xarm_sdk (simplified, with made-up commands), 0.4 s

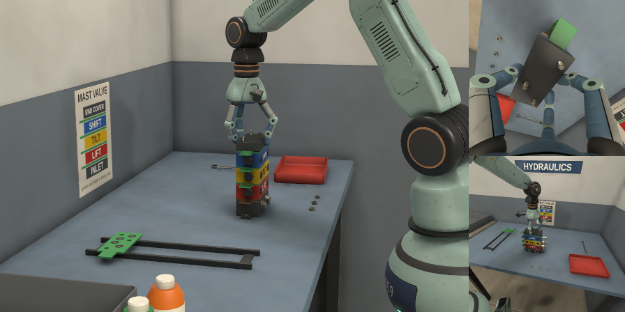R 265 -397 175, 0 1 -100, 92 -40 0, 49, tips 0 -50 147, 17 16 143, -18 16 143. Base. Camera 583 1232 505, -17 -96 -22, -98 17 0
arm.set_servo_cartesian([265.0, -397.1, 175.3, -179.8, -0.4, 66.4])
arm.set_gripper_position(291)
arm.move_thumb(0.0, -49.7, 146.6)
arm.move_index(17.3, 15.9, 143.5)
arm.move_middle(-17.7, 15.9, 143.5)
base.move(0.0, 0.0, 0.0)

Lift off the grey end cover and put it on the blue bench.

arm.set_servo_cartesian([264.8, -397.5, 218.2, -180.0, 0.1, 66.4])
arm.set_gripper_position(201)
arm.move_thumb(0.0, -19.9, 139.5)
arm.move_index(10.3, -5.3, 136.4)
arm.move_middle(-10.8, -4.3, 136.6)
base.move(-0.1, 0.0, 0.0)
